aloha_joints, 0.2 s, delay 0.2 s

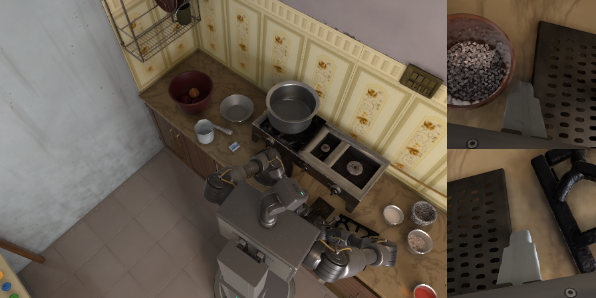R joints 50 33 -117 105 1 -69 -62, 435 -182 829, 58 0 -81, -10 -99 -7, 0. L joints 63 -5 -127 84 -34 -56 -23, 457 -41 830, 55 -17 -82, -20 -98 7, 0. Torso joints 912. Base. Camera -325 -173 2692, 37 35 -86, 60 -80 -6
[1.099, -0.084, -2.224, 1.458, -0.601, -0.976, -0.396, 0.00, 0.878, 0.569, -2.040, 1.824, 0.026, -1.201, -1.081, 0.00, 0.912, 0.000, 0.000, 0.000]

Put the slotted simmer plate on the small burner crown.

[1.069, -0.082, -2.238, 1.409, -0.522, -0.958, -0.470, 0.00, 0.870, 0.549, -2.059, 1.773, 0.050, -1.169, -1.082, 0.00, 0.911, 0.000, 0.000, 0.000]
